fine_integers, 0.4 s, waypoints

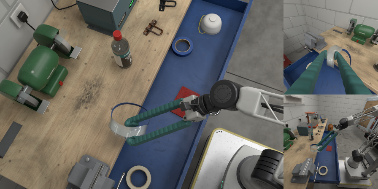R 657 128 263, 66 42 -62, 53 -85 -1, 42. Camera 451 319 1329, 21 -30 -93, -91 -41 -7
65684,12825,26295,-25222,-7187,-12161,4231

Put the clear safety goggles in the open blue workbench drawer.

55831,8778,24810,-23725,-11083,-9939,3684
